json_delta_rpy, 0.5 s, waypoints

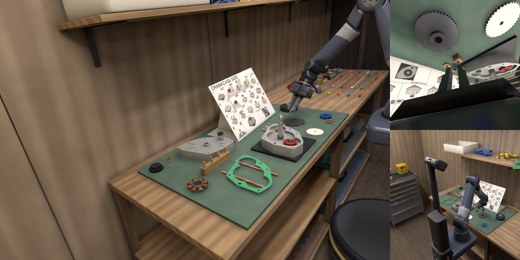R 493 166 107, 26 51 -82, -90 43 -1, 16. Base. Camera 8 1362 581, 65 -65 -40, -74 -66 -13

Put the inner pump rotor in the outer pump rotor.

{"arm": {"position": {"x": -69.9, "y": 138.2, "z": 2.8}, "rotation": {"roll": 1.5, "pitch": 0.6, "yaw": 5.0}, "grip": 0.08}, "base": {"forward": 0.0, "left": 0.1, "turn_left": 0.0}}
